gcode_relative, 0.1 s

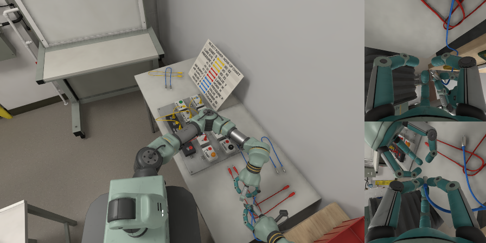R 445 51 145, -20 75 -63, 12 -61 -78, 8, tips 0 -12 145, 10 6 145, -10 5 144. L 444 113 112, -23 -51 -83, 97 -16 -16, 28, tips 0 22 132, 19 -11 132, -19 -11 132. Base. Camera 144 -92 1044, 6 57 -82, 100 -10 0

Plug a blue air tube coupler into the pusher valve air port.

T1 G91 G1 X-13.2 Y-0.6 Z-13.3 A-1.6 B-0.6 C-0.8 S6.0
T2 G91 G1 X13.0 Y-1.0 Z4.0 A4.6 B-3.5 C-3.8 S28.6
